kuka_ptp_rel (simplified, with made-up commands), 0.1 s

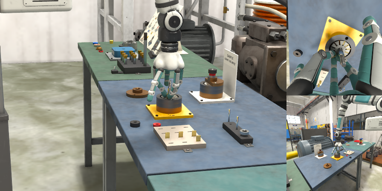R joints 6 58 108 0 13 37, 514 -46 77, 0 0 -100, 74 -68 0, 5, tips 0 -9 147, 102 -33 138, 7 8 148, -7 8 148, -101 -33 138. Torso joints 913. Base. Camera -222 -1446 542, 40 87 -29, 91 -41 2

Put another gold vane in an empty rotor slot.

PTP_REL {A1 -0.08, A2 -0.49, A3 0.30, A4 0.00, A5 0.19, A6 0.08}
GRIP(6.7)
SET_middle({middle_x 1.6, middle_y 0.6, middle_z -0.5})
SET_ring({ring_x -1.6, ring_y 0.5, ring_z -0.5})
